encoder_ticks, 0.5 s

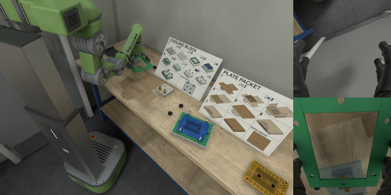R joints 1 -7 65 56 117 152 -28, 515 -201 104, 0 0 -100, -81 59 0, 126, tips 18 -85 140, 18 86 139, -18 86 139, -18 -85 140. L joints 80 -2 -7 123 64 -153 -61, 133 489 -9, 0 0 -100, -70 71 0, 126, tips 18 74 147, 18 -74 147, -18 -74 147, -18 74 147. Torso joints 752. Base. Camera -447 -696 832, 64 28 -71, 41 -91 0
2054,1969,2792,2682,3376,3777,1731,126,18,-85,140,18,86,139,-18,86,139,-18,-85,140,2956,2025,1970,3452,2781,306,1359,126,18,74,147,18,-74,147,-18,-74,147,-18,74,147,752,0,0,2048

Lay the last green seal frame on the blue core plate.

2179,1803,2998,2637,3391,3759,1570,126,18,-59,149,18,50,150,-18,50,150,-18,-49,150,2956,2030,1961,3454,2774,314,1352,126,18,74,147,18,-74,147,-18,-74,147,-18,74,147,753,0,0,2048
